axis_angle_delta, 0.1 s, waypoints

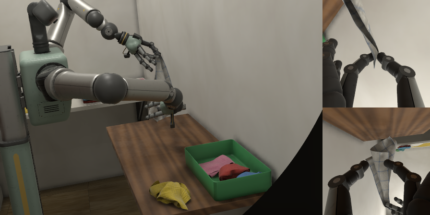R 533 -144 156, 22 86 -47, -97 25 0, 28, tips 0 -24 145, 23 103 129, 0 22 146, -23 103 129. L 547 47 369, 81 -24 -53, 53 69 50, 0, tips 0 10 146, 23 -78 145, 0 -5 149, -23 -78 145. Base. Camera -3 -1859 686, 27 92 -27, 95 -30 -9

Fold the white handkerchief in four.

right gripper: 2.8; thumb: 0.0 0.0 0.0; index: 0.0 -0.1 0.1; middle: 0.0 0.0 0.0; ring: 0.0 0.0 0.0
left position: -0.1 0.0 -0.1; rotation: 0.05 0.05 -1.00 0.8; gripper: 0.0; thumb: 0.0 -1.0 -0.4; index: 0.0 -0.1 0.0; middle: 0.0 1.8 -0.9; ring: 0.0 0.0 0.0
base: 0.0 0.0 0.0
